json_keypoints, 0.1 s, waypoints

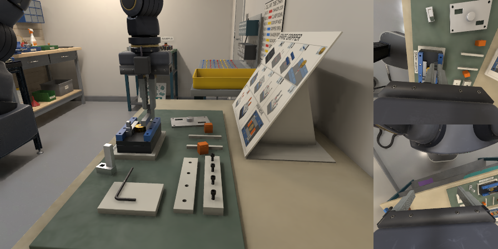R 273 -121 320, 0 0 -100, 0 100 0, 110. L 433 294 108, 0 0 -100, 97 23 0, 7. Base. Camera 693 -208 266, -29 89 -36, 95 31 -1
{"right": {"points": [273.6, -120.5, 440.2, 273.4, -185.6, 320.2, 273.4, -55.6, 320.1]}, "left": {"points": [432.8, 293.4, 227.5, 445.9, 296.8, 107.5, 419.4, 290.5, 107.6]}, "base": [0.0, 0.0, 0.000]}

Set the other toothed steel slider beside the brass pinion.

{"right": {"points": [273.3, -121.0, 440.2, 273.1, -186.0, 320.2, 273.1, -56.0, 320.2]}, "left": {"points": [433.6, 292.5, 220.4, 443.2, 295.0, 100.4, 423.5, 290.4, 100.4]}, "base": [-0.2, -0.4, 0.000]}
